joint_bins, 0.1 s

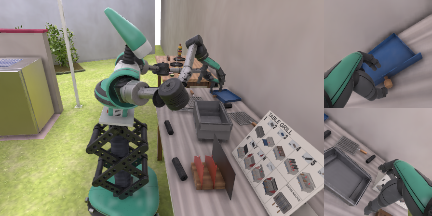R joints 116 52 -72 115 -100 97 -120, 474 -150 356, 0 0 -100, 100 0 0, 96, tips 15 -12 123, 21 106 124, 4 106 125, -13 107 122, -28 104 102. L joints 77 38 -60 42 55 -44 16, 743 422 60, 13 3 -99, -97 -20 -13, 54, tips 15 -12 124, 23 -81 125, 6 -81 125, -10 -40 66, -21 -39 60. Torso joints 225. Base. Camera 124 -1127 709, 9 89 -45, 100 -10 2

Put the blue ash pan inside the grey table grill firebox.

128 128 128 128 128 128 128 255 128 128 128 128 128 128 128 128 128 128 128 128 128 128 128 126 126 128 125 128 131 127 144 128 128 128 128 128 128 128 128 128 128 128 128 128 128 128 128 128 128 128
